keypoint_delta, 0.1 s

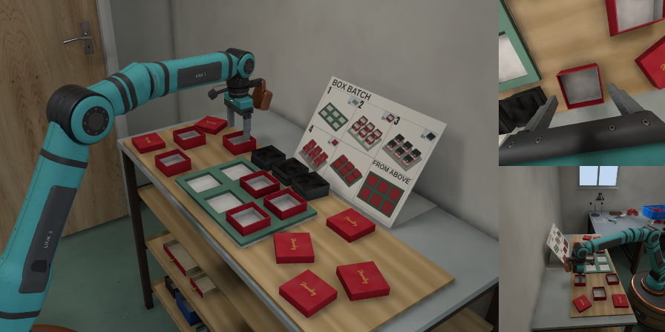R -35 699 1443, 0 100 0, -51 0 86, 93. Camera 780, 0 50 86, 100 0 0

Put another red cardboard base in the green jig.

R500504500500500500500500500
